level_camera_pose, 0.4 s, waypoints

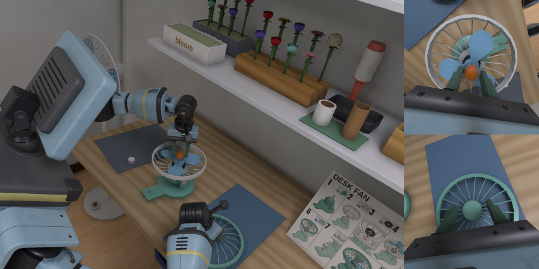R 176 903 710, 44 81 40, 67 0 -74, 66. L 29 794 972, 0 100 -1, -100 0 0, 39. Base. Camera 967, 8 58 81, 99 -14 0
R544726428544581540567500426066 L507698493500600499400500500039 B500500500

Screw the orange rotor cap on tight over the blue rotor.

L507698493500600499442499418039
